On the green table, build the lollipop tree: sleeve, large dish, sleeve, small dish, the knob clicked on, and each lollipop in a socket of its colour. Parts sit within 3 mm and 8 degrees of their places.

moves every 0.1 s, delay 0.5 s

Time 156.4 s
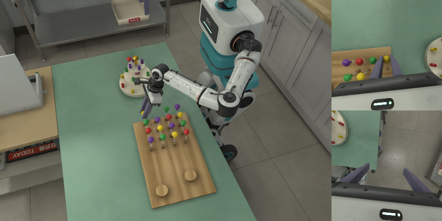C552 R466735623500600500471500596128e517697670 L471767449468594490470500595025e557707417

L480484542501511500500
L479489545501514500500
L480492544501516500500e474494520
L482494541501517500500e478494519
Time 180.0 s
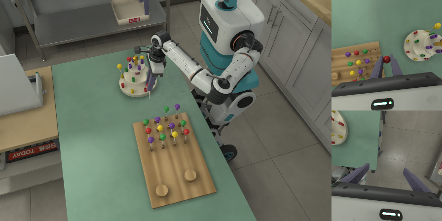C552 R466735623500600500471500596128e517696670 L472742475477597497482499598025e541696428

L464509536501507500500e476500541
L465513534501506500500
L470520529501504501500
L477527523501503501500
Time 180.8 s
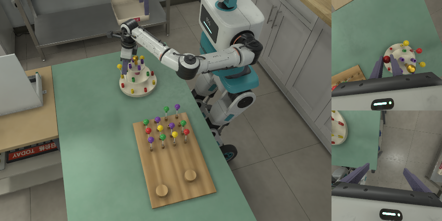C552 R466735623500600500471500596128e517697670 L443749505480598506504495600025e517697462

hold
hold
L500503499
L500506499501500500500
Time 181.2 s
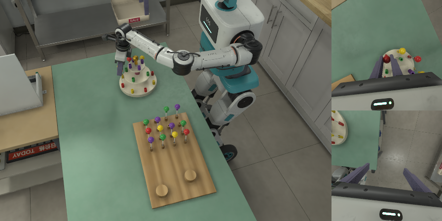C552 R466735623500600500471500596128e517697670 L438759510479598506506495600025e516702466

L500508499
L500509499
L500510500
L499510500
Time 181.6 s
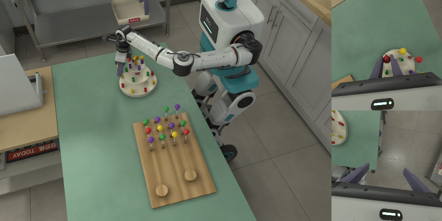C552 R466735623500600500471500596128e517697670 L438759510479598506506495600025e516702466

L499508499
L499506499
L500504499
hold
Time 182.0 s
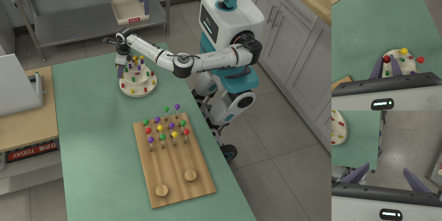C552 R466735623500600500471500596128e517697670 L438763510479598507506494600025e516704465

hold
L500500500499500500515
hold
hold
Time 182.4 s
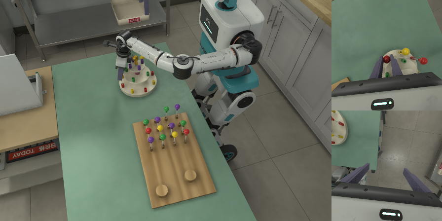C552 R466735623500600500471500596128e517697670 L438766510479597508506494600025e516706465

hold
hold
L500500500
L500499500
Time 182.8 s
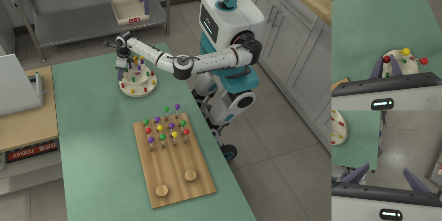C552 R466735623500600500471500596128e517697670 L438766510479597507506494600025e516706465

L500492500
L500485500
L501478499
L503475496500499500500
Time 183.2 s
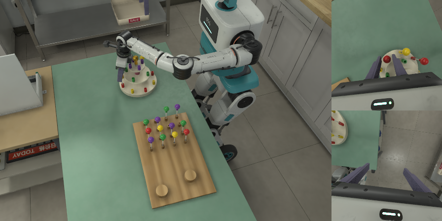C552 R466735623500600500471500596128e517697670 L438766510479597507506494600040e516706465

L508476482500497500500e506486483
L515481467500494500500e511488469
L520488457500489500500e519494459
L522494453500485500500
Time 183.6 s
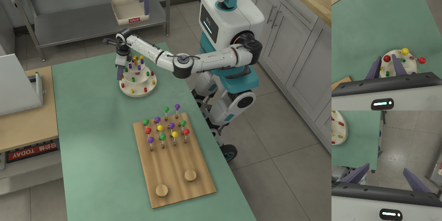C552 R466735623500600500471500596128e517697670 L438760509479597507506495600040e516703465

L522498454499483500500
L520499457499482500500
L519500460498482500500
L517500462498482500500
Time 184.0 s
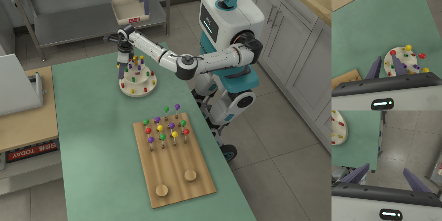C552 R466735623500600500471500596128e517696670 L445752494477597504493495600040e521698453

L517500463499482499500e516497482
L517500463499482499500e518496482
L518500464499482500500
L518500463498481500500
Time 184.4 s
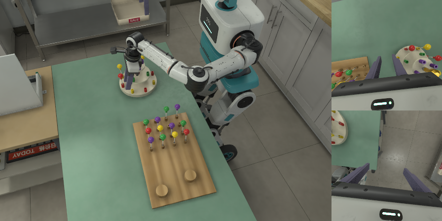C552 R466735623500600500471500596128e517697670 L453751477476597497470496595040e530699438

L518500462498481499500
L520500460499482499500
L522501456499483499500
L523503453499483499500e525498484
